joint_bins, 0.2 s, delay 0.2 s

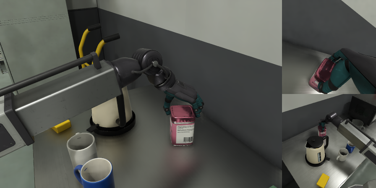R joints -49 100 204 -10 -62 30, 578 594 113, -5 15 -99, 92 39 2, 76, tips 16 2 123, 21 94 122, 4 92 123, -13 92 120, -28 89 104. Torso joints 587. Camera 671 -19 505, -32 82 -47, 94 33 -5

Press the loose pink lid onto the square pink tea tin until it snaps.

128 130 128 128 126 128 167 128 128 128 128 128 128 128 128 128 128 128 128 128 128 128 128
